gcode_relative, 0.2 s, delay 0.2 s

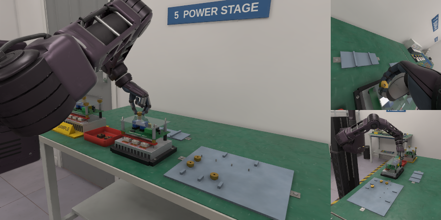R 520 40 124, 0 0 -100, 59 -81 0, 14, tips 13 26 104, 20 52 105, 5 54 105, -8 36 47, -18 35 43. Base. Camera -59 -476 324, 80 55 -24, 57 -82 2

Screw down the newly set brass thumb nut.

G91 G1 X-0.1 Y0.4 Z-0.9 A0.0 B0.0 C11.1 S18.9
M100 (thumb) -0.4 -7.5 1.6
M100 (index) 0.4 5.1 0.8
M100 (middle) 0.1 5.8 1.1
